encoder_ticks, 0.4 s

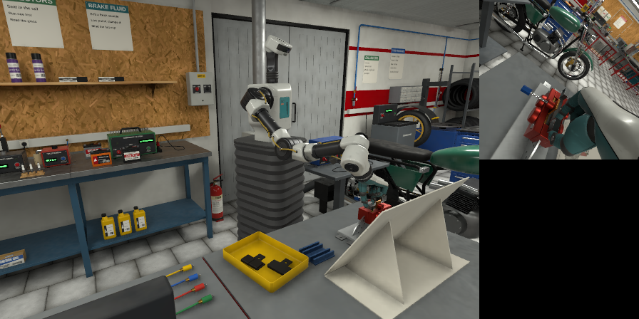R joints 48 12 59 50 -96 -72, 596 -219 122, 3 8 -100, 28 96 9, 8, tips 15 31 124, 16 64 125, 6 44 63, -10 42 56, -22 41 51. Torso joints 452. Base. Camera 892 -1189 533, -68 69 -25, 72 69 -3
2592,2185,2715,2613,959,1232,8,15,31,124,16,64,125,6,44,63,-10,42,56,-22,41,51,452,0,0,2048

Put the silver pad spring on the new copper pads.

2591,2185,2703,2608,967,1222,0,17,49,118,18,46,119,6,45,63,-11,42,56,-21,41,51,452,0,0,2048
